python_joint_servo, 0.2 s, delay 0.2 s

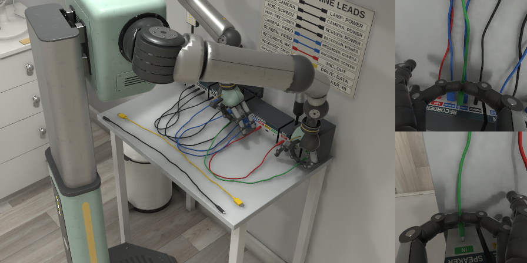R joints 78 18 -121 58 -54 12 31, 593 -183 25, -6 6 -100, -25 97 7, 0, tips 0 -11 129, 23 77 145, 0 7 131, -23 77 145. L joints 75 24 -107 99 -61 -23 86, 476 65 71, 13 -9 -99, -26 96 -12, 0, tips 0 11 129, 23 -77 145, 0 -6 131, -23 -77 146. Torso joints 866. Base. Camera -319 -1189 1156, 37 70 -61, 89 -45 2
right.servo_j([1.361, 0.311, -2.109, 1.008, -0.947, 0.211, 0.542])
right.gripper.move(0.000)
right.move_thumb(0.000, -0.011, 0.129)
right.move_index(0.023, 0.077, 0.145)
right.move_middle(0.000, 0.007, 0.131)
right.move_ring(-0.023, 0.077, 0.145)
left.servo_j([1.303, 0.427, -1.874, 1.723, -1.059, -0.406, 1.501])
left.gripper.move(0.000)
left.move_thumb(0.000, 0.011, 0.129)
left.move_index(0.023, -0.077, 0.145)
left.move_middle(0.000, -0.006, 0.131)
left.move_ring(-0.023, -0.077, 0.146)
torso.move(0.866)
base.move(0.000, 0.000, 0.000)

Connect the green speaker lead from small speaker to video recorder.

right.servo_j([1.374, 0.376, -2.086, 1.109, -0.899, 0.144, 0.550])
right.move_thumb(0.000, -0.004, 0.126)
right.move_index(0.023, 0.078, 0.145)
right.move_middle(0.000, -0.004, 0.124)
left.move_thumb(0.000, 0.004, 0.126)
left.move_middle(0.000, 0.004, 0.125)
